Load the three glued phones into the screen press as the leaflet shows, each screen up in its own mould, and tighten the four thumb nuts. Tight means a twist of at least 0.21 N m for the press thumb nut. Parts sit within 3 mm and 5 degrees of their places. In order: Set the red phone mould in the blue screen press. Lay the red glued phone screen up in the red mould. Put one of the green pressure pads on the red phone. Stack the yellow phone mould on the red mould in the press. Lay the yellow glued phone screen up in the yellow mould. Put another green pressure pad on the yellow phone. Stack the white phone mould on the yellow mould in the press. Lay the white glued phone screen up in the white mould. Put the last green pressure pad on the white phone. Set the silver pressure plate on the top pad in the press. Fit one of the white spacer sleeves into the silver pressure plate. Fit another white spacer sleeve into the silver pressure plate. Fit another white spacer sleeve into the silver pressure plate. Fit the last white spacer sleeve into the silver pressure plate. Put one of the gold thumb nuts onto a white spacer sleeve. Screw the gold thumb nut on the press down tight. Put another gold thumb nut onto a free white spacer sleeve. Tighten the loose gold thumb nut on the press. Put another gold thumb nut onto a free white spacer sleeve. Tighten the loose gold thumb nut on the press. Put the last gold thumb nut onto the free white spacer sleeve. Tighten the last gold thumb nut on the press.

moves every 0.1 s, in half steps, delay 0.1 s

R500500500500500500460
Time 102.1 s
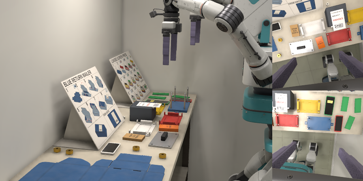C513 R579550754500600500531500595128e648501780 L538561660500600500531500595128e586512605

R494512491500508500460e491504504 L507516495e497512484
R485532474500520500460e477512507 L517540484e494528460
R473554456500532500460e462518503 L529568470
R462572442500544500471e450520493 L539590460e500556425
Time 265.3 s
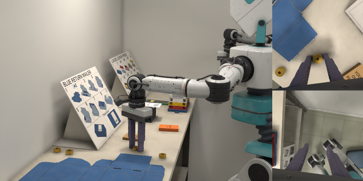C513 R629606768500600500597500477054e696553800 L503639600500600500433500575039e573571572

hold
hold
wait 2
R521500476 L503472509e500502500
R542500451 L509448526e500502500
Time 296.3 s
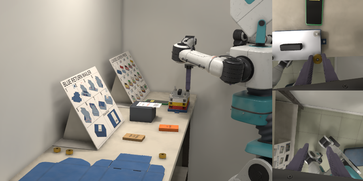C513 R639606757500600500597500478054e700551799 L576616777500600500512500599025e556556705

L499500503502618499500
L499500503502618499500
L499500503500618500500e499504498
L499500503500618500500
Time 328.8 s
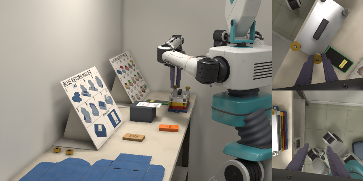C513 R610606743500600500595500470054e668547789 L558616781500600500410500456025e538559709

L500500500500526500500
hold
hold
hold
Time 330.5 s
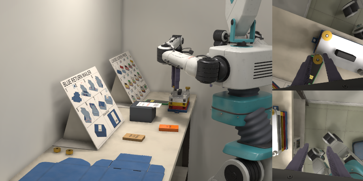C513 R610606743500600500595500470054e668547789 L558616781500600500537500407035e538559709

L500498500500388500500
L500498500500386500500
L500500500500386500500
L500500500500388498500e498494498
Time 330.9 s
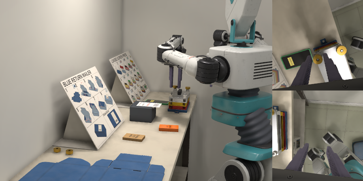C513 R610606743500600500595500470054e668547789 L558616781500600500594501466035e538558709

L500500500500388498500
L500500500500388500500
L500500500500388500500
L500500500500388500500
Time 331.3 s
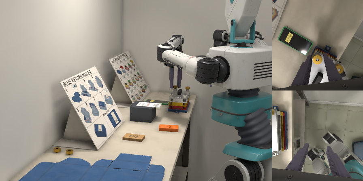C513 R610606743500600500595500470054e668547789 L558616781500600500588500548035e538557709

L500500500500388498500e498492498
L500500500500388498500
L498500500500386500500
L500502500500386500500
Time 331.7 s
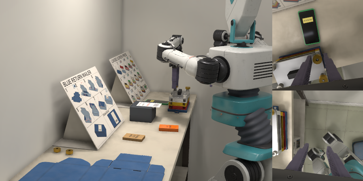C513 R610606743500600500595500470054e668547789 L558616781500600500523500597035e538557709

L502500500500388500500
L502500498500388498500e498494500
L500500500500396498481
L498498500500434500500
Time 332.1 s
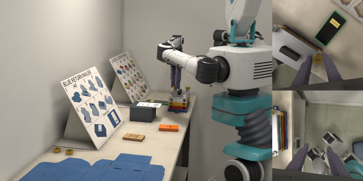C513 R610606743500600500595500470054e668547789 L558616781500600500443500582035e538557709

L500500500500476500500
hold
hold
hold
hold
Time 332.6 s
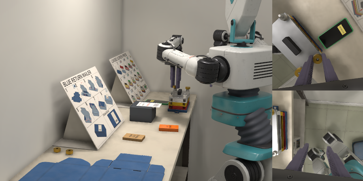C513 R610606743500600500595500470054e668547789 L558616781500600500428500569025e538556709

hold
L500500500500548500500
L500500500500596500500
L500500500500614500500e500500500
L500500502500614500500
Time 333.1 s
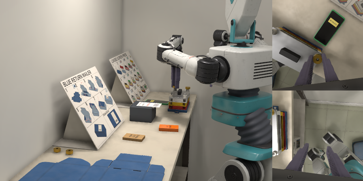C513 R610606743500600500595500470054e668547789 L558616781500600500456500590025e538557709

L500500502500614500500
L500500502502616500500
L500500502502616500500e498498500
L500500502502614500500
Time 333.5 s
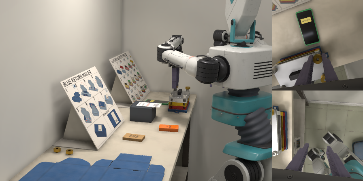C513 R610606743500600500595500470054e668547789 L558616781500600500549500587025e538558709

L500500502502614500500
L500500502500616500500
L500500502500616500500e502498500
L500500502502614500500
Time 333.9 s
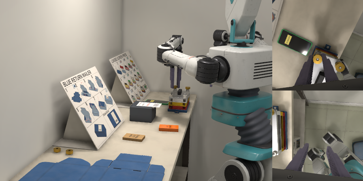C513 R610606743500600500595500470054e668547789 L558616781500600500598500519025e538558709

L500500502502614500500
L500500502500616500500e500500498
L500500502500616500500
L500500502502616500500
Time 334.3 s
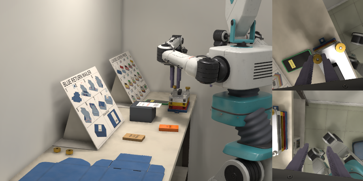C513 R610606743500600500595500470054e668547789 L558616781500600500579500438025e538558709

L500500502502614500500
L502500502500614500500e502498500
L502500502500616500500
L502500502502616500500
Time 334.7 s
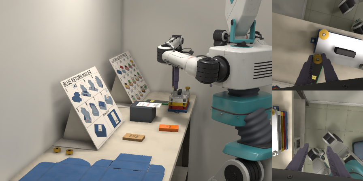C513 R610605743500600500595500470054e668547789 L558616781500600500505500400025e538558709

L500500502502616500500e498496500
L500500500500616500500
L500500500500614500500
L500500500500614500500
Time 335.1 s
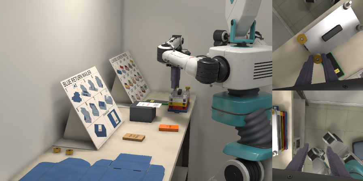C513 R610606743500600500595500470054e668547789 L558616781500600500427500432025e538558709

L500500500500616500500
L500500500500608500510e500496500
L500500500500568500500
hold
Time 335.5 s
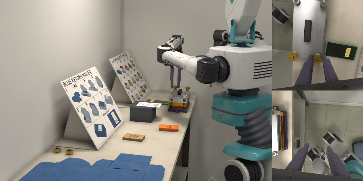C513 R610606743500600500595500470054e668547789 L558616781500600500400500504025e538559709

hold
hold
hold
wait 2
L500500500500454500500
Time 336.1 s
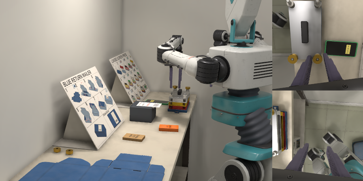C513 R610606743500600500595500470054e668547789 L558616781500600500400500508035e538558709

L500500500500408500500
L500502500500390500500e500498500
L500500500500388500500
L500498500500386500500
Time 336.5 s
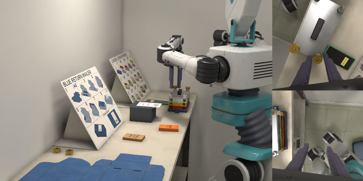C513 R610606743500600500595500470054e668547789 L558616781500600500410500456035e538559709

L500500500500386500500
L500502500500388500500e498496498
L502500500500388500500
L500498500500388500500
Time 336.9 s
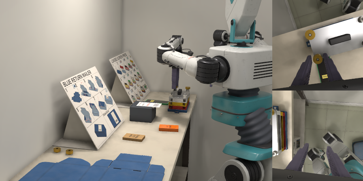C513 R610606743500600500595500470054e668547789 L558616781500600500474500403035e538558709

L500500500500388500500
L500502500500388500500e500496500
L500500500500388500500
L500498500500388500500
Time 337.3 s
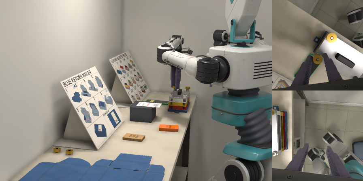C513 R610606743500600500595500470054e668547789 L558616781500600500555500416035e538558709

L500500500500386498500
L500502500500386500500e500494498
L500500500500388500500
L500498500500388500500
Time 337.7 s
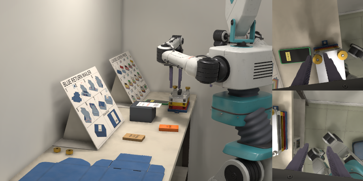C513 R610606743500600500595500470054e668547789 L558616781500600501597500475035e538558709

L500500500500388498500
L500500500500388498500e498496498
L500500500500388500500
L500500500500388500500
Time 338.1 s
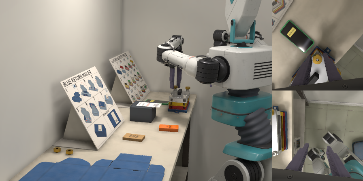C513 R610606743500600500595500470054e668547789 L558616781500600501577499564035e538557709

L500500500500388498500
L498500500500388498500e498496500
L500500500500386500500
L500500500500386500500
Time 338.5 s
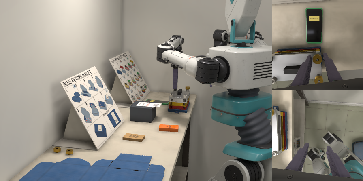C513 R610606743500600500595500470054e668547789 L558616781500600500504500600035e538557709

L502500500500396500481e502496500
L500500500500436500500
L500500500500476500500
hold
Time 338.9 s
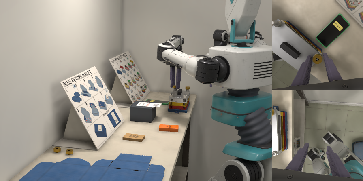C513 R610606743500600500595500470054e668547789 L558616781500600500438500579035e538556709

L500500500
hold
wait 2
L500500500500550500500
L500500500500600500500
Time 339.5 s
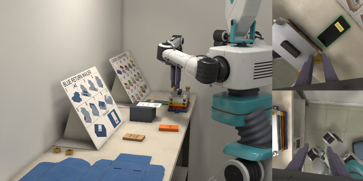C513 R610606743500600500595500470054e668547789 L558616781500600500437500577025e538557709

L500500500500618500500e498498498
L500500502500620500500
L500500502500620500500
L500500502500620500500
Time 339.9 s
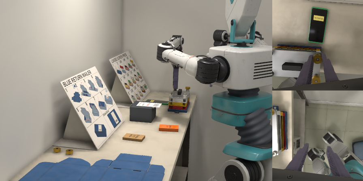C513 R610606743500600500595500470054e668547789 L558616781500600500513500599025e538557709

L500500502500620500500e502500502
L500500502500620500500
L500500502500620500500
L500500502500620500500e500500498
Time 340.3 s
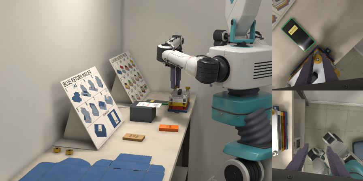C513 R610605743500600500595500470054e668547789 L558616781500600500585500552025e538558709

L500500502500620500500
L500500502500620500500
L500500502500620500500
L500500502500620500500e502496500
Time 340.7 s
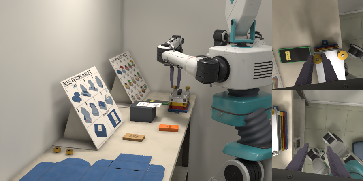C513 R610606743500600500595500470054e668547789 L558616781500600500594500466025e538558709

L502500502500620500500
L502500502502620500500
L502500502502620500500
L502500502500620500500e502500500
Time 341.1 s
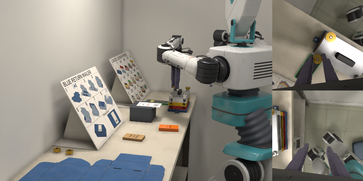C513 R610606743500600500595500470054e668547789 L558616781500600500542500409025e538558709

L502500502500620500500
L502500502502620500500
L502500500502622500500e496498499
L502500500500622500500
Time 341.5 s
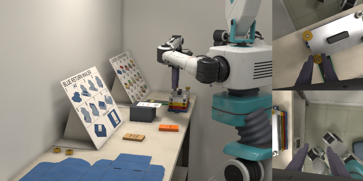C513 R610606743500600500595500470054e668547789 L558616781500600500456500410025e538559709

L502500500500620500500
L500500500500612500510
L500500500500570500500
L500500500500526500500
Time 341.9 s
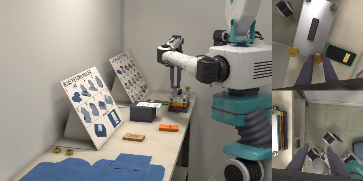C513 R610606743500600500595500470054e668547789 L558616781500600500402500479025e538559709

hold
hold
hold
hold
hold
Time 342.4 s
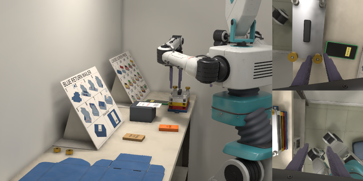C513 R610606743500600500595500470054e668547789 L558616781500600500400500500035e538559709

L500500500500452500500e499490496
L500500500500404500500
L500498500500386500500
L502500500500386500500
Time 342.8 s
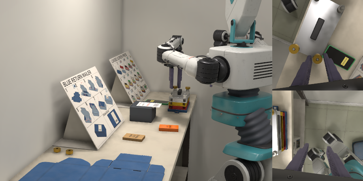C513 R610606743500600500595500470054e668547789 L558616781500600500406500466035e538558709

L500502500500386500500
L500500500500386500500e500496500
L500500500500386500500
L500500500500386500500
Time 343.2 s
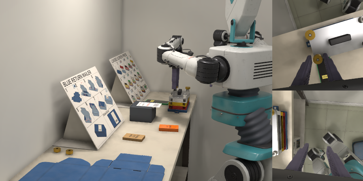C513 R610605743500600500595500470054e668547789 L558616781500600500474500403035e538559709

L500502500500386500500e499496496
L500500500500386500500
L500498500500386500500
L500500500500386500500
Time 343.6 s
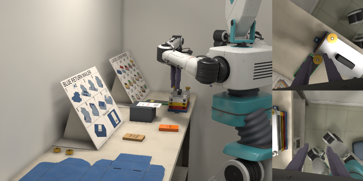C513 R610606743500600500595500470054e668547789 L558616781500600500556500417035e538558709

L500500500500386500500
L500500500500386498500e500494502
L500500500500386498500
L500500500500386500500
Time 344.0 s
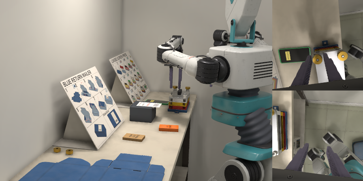C513 R610605743500600500595500470054e668547789 L558616781500600500599500488035e538558709

L500500500500386500500
L500500500500386500500e500494498
L500500500500386498500
L500500500500386498500
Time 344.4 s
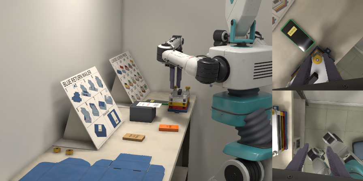C513 R610606743500600500595500470054e668547789 L558616781500600500574500567035e538558709

L500500500500386500500
L500500500500394500481e502494502
L500500500500434500500
L498500500500476500500
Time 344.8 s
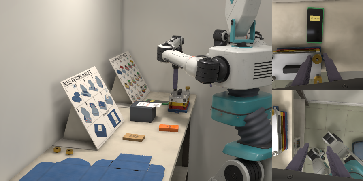C513 R610605743500600500595500470054e668547789 L558616781500600500505500600035e538557709

L500500500
hold
hold
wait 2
L502500502500548500500
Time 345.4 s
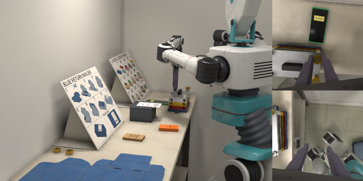C513 R610606743500600500595500470054e668547789 L558616781500600500500500600025e538557709

L502500502500596500500
L502500500500616500500
L500500500500618500500e497498495
L500500500500618500500
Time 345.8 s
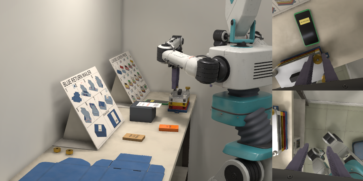C513 R610606743500600500595500470054e668547789 L558617781500600500553500585025e538558709

L500500500500616500500
L500500500500614500500
L500500500500614500500e500498500
L500500500500616500500
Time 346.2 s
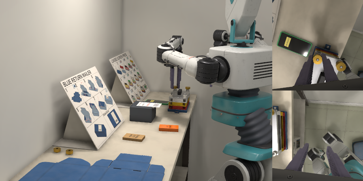C513 R610606743500600500595500470054e668547789 L558617781500600500597500524025e538558709

L500500500500616500500
L500500500500616500500
L500500500500616500500e502496502
L500500500500616500500
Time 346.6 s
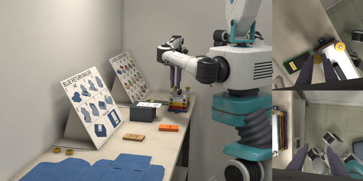C513 R610606743500600500595500470054e668547789 L558617781500600500575500433025e538559709

L500500500500616500500
L500500500500616500500
L500500502500608500500e502498500
L500500502500568500500
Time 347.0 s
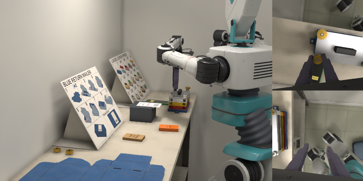C513 R610606743500600500595500470054e668547789 L558617781500600500508500400025e538559709

L500500502502526500500
hold
hold
L500500502500552500500
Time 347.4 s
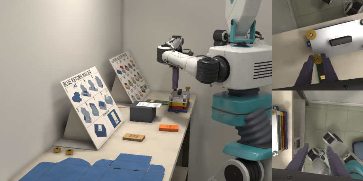C513 R610606743500600500595500470054e668547789 L558617781500600500469500405025e538559709

L500500502500592500500
L500500502502570500500
L502500500502528500500
hold
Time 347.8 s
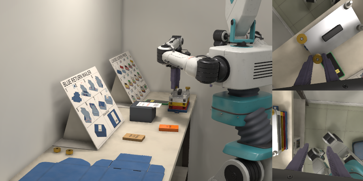C513 R610606743500600500595500470054e668547789 L558617781500600500433500426028e538559709

hold
L502500500500502500510
L502500500500502500508
hold
hold
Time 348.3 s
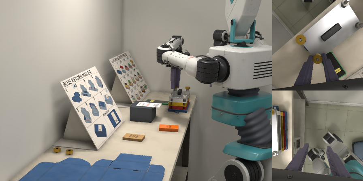C513 R610606743500600500595500470054e668547789 L558617781500600501431500428032e538559709

hold
L498500500
hold
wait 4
E507500
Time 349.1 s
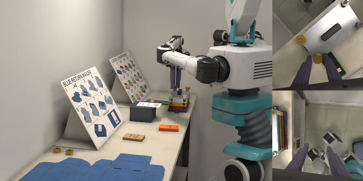C513 R610606743500600500595500470054e668547789 L558617781500600501431500428035e538559709

E529500
E561500
E594500
E620500
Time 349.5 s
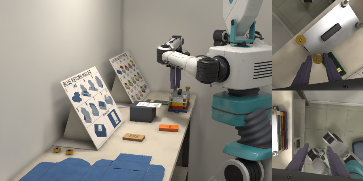C513 R610606743500600500595500470054e668547789 L558617781500600501431500428035e538559709

E635500
E636500
E623500
E597500
